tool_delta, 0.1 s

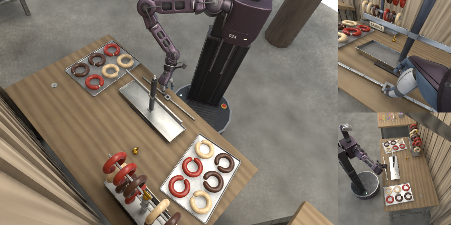R 128 1084 768, 30 91 -27, -67 0 -74, 31, tips 13 10 105, 12 69 105, 5 37 62, -9 34 55, -18 33 50. Base. Camera 1158, 10 86 50, 99 -12 0

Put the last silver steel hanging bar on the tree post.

R499500502500500500501t500500500i500501500m500500499r500500500l501500500
